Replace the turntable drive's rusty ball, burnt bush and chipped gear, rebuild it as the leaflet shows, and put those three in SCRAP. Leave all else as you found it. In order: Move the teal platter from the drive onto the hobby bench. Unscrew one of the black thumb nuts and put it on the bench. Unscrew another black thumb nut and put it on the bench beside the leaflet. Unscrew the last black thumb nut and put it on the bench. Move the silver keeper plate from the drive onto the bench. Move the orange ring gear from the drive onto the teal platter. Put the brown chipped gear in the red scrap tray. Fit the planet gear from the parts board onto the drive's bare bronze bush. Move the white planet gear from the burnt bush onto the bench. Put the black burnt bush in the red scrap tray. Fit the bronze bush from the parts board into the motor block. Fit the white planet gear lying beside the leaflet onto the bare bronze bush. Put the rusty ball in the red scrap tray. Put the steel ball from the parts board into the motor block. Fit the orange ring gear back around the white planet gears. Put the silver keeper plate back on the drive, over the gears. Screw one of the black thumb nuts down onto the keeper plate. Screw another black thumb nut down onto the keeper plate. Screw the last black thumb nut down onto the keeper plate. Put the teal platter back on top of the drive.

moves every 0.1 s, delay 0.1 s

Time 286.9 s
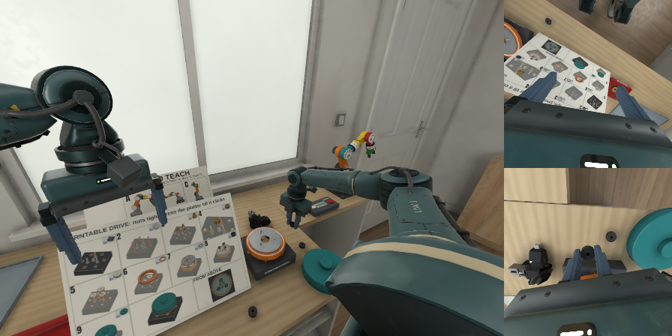C524 R538622395499600501576501435024e581551335 L447559310500600500426500433110e406520249

R468482487500454499500
R467491486499453500500e489497508
R467497487499453500500e488497507
R467500487500453500500
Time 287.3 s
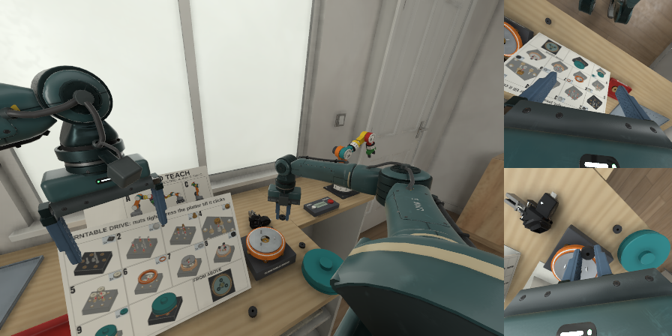C524 R527615390500600500599500486024e579550336 L447559310500600500426500433110e406520249

R468504486500453500500
R469506487500454500500
R474509490500462500500
R481512493500473500500
